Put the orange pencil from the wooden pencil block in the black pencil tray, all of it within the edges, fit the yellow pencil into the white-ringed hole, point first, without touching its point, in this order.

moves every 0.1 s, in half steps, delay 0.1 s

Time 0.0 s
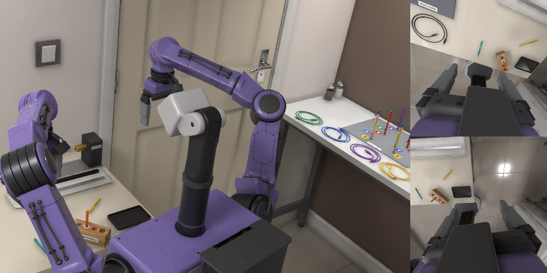C530 R489710640500600500571500570094e564676608 L417728569500600500571500570094e433664487

hold
R496504493503500501500
R490510484504500505486
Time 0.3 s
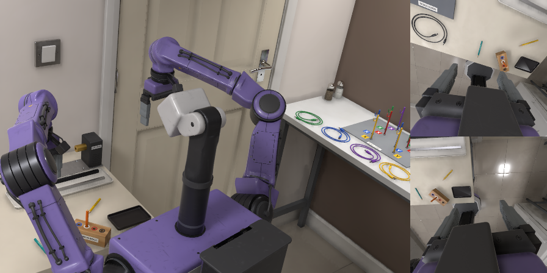C530 R489711640500600501571500570094e564676608 L417728569500600500571500570094e433664487

R480524467510500509500
R468536448516500516488
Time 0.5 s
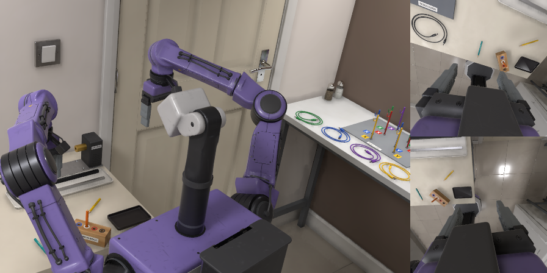C530 R487712637498600503571500570080e566676608 L417728569500600500571500570094e433664487

R457550428520500521500e534514506
R446558415524500526488e527514506
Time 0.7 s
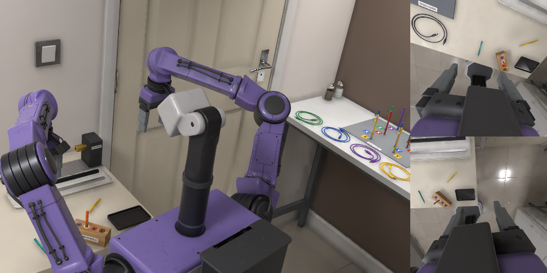C530 R484717631492599509571499570068e569677608 L417728569500600500571500570094e433664487

R441566408526500527500e518510504
R441570406527498529488e504502501
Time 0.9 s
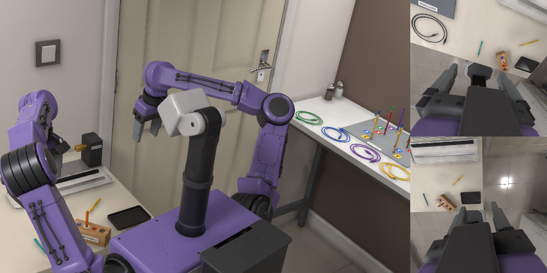C530 R478722623484597518571499570056e570678608 L417728569500600500571500570094e433664487

R441572406527498529500e491494497
R443574407524498528490e474484492
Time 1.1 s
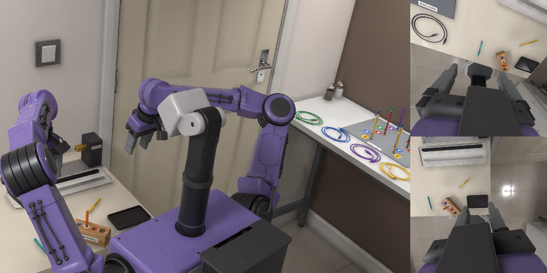C530 R473729615476594526571499570044e570677608 L417728569500600500571500570094e433664487

R443574407524500528500e455474486
R444576409524500528500e435466477
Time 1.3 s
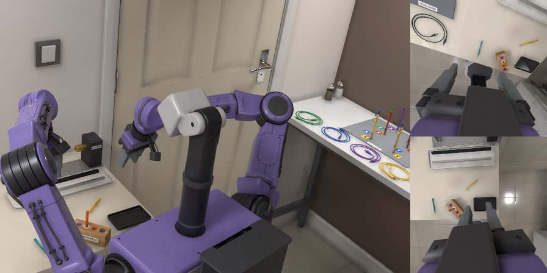C530 R468736607468589533571499570034e566675607 L417728569500600500571500570094e433664487

R442578410524500528500e414460466
R443580412524498528500e393458452
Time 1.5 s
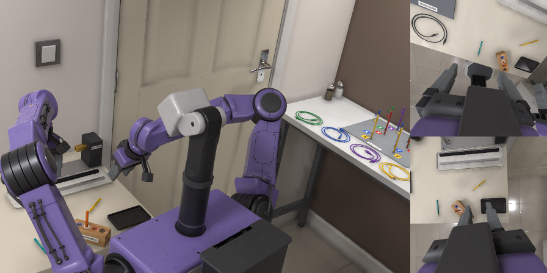C530 R462743599461583540572499570034e559671604 L417728569500600500571500570094e433664487

R447576417524498526500e381464441
R453570423520498523500e377474436
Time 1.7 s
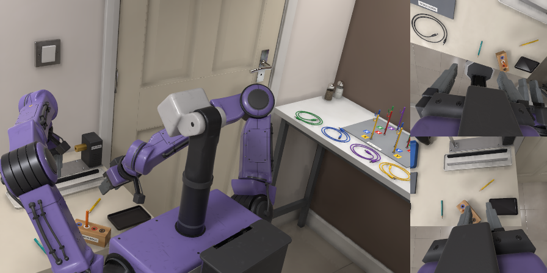C530 R457750592455576547571499570034e548667599 L417728569500600500571500570094e433664487

R462556437517498520500e394486441
R472542455511498515500
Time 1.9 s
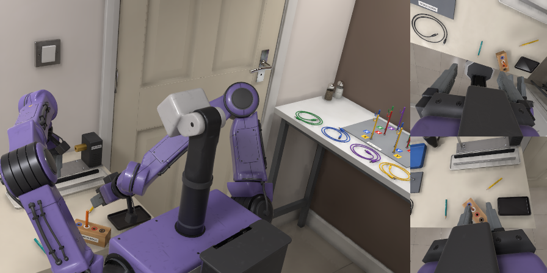C530 R453755585450571551571499570034e537666593 L417728569500600500571500570094e433664487

R483524474507500508500
R492512490
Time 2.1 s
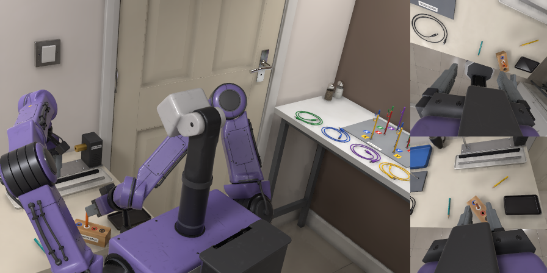C530 R452758582448567552571500570034e532666590 L417728569500600500571500570094e433664487

R497504499501500502500
R500500500
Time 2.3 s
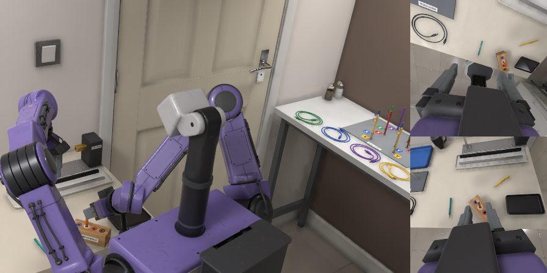C530 R451758582448567553571500570034e531666589 L417728569500600500571500570094e433664487

hold
hold
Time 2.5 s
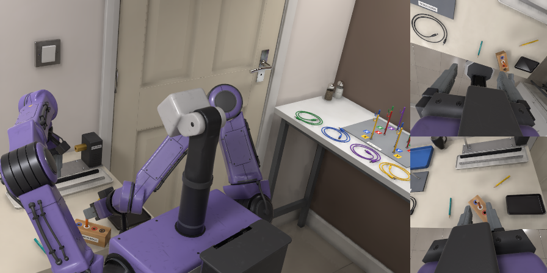C530 R451758582447567553571500570034e531666589 L417728569500600500571500570094e433664487

R499504503
R496512506500500500493
R491526510
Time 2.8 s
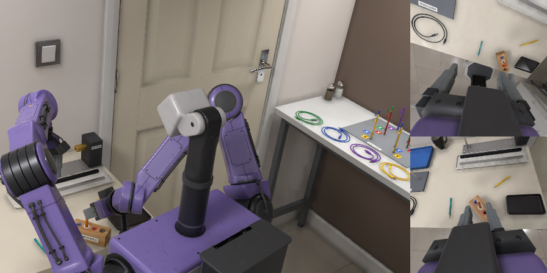C530 R451759582447567553571500570034e531666590 L417728569500600500571500570094e433664487

R486536513502500499490
R486540513
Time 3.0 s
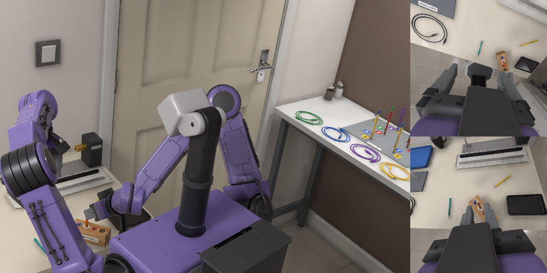C530 R450761583448567553571500570022e528667590 L417728569500600500571500570094e433664487

R487538513
R492528509
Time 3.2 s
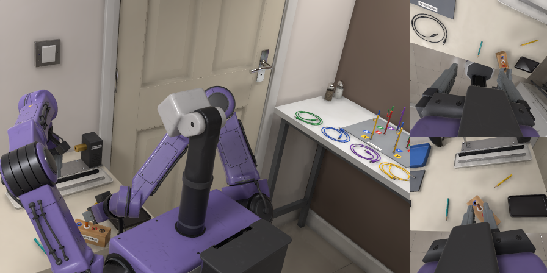C530 R449765585448567553571499570022e525669590 L417728569500600500571500570094e433664487

R496518506
hold
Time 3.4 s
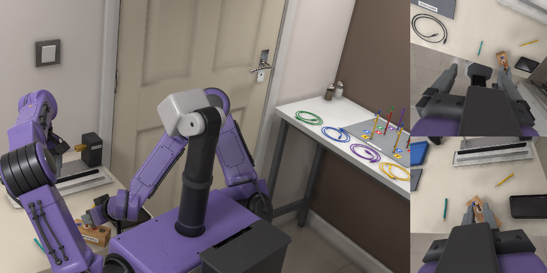C530 R448768585448567553571499570022e523670590 L417728569500600500571500570094e433664487

hold
R500500500
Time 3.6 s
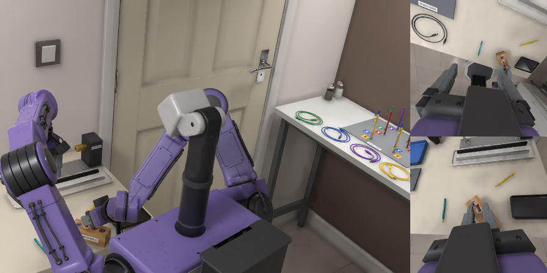C530 R448768586448567553571500570022e523670590 L417728569500600500571500570094e433664487

R500500500500500500478
hold
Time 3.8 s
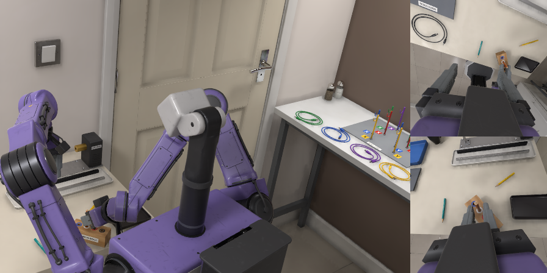C530 R448768585448567553571500571014e523670590 L417728569500600500571500570094e433664487

hold
hold
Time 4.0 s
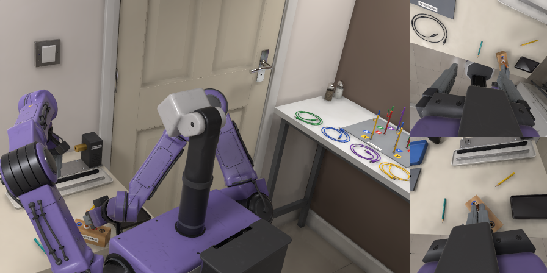C530 R448768585448567553571500571006e523670590 L417728569500600500571500570094e433664487

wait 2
R500492500
R500484500
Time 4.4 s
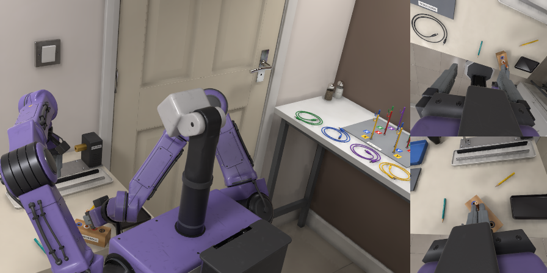C530 R448768586448567553571500571006e523670590 L417728569500600500571500570094e433664487

R500470500e523492507
R500458500498500501500e532488508
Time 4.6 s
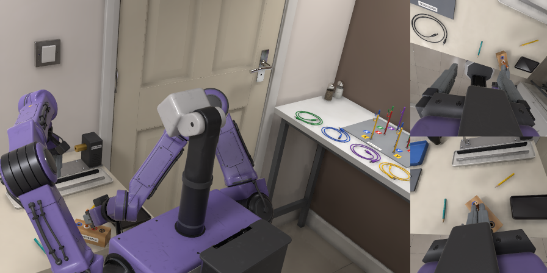C530 R448767586448567553571500570006e525669590 L417728569500600500571500570094e433664487

R503452501496502501500e541484509
R506450504491504505500
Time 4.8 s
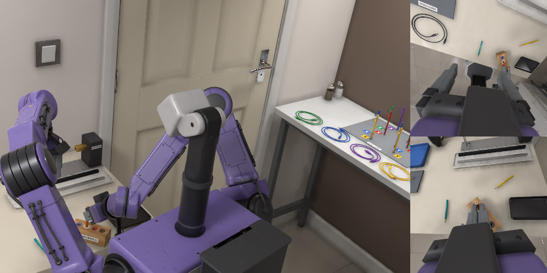C530 R448763586447567553571500570006e528668591 L417728569500600500571500570094e433664487

R512458511478510510500
R518468517463516517500
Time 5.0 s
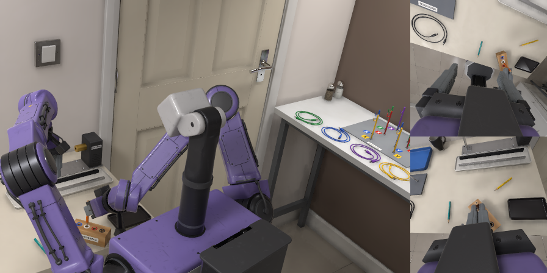C530 R449758586447568551572504569006e534667593 L417728569500600500571500570094e433664487

R527480525449524524500
R535488528441530526500e601538574
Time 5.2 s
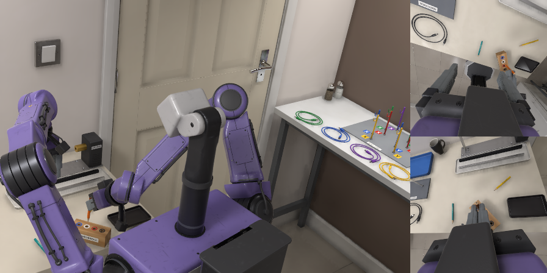C530 R450755587446571546575516564006e541668598 L417728569500600500571500570094e433664487

R538494531434532524500
R538498531433534521500
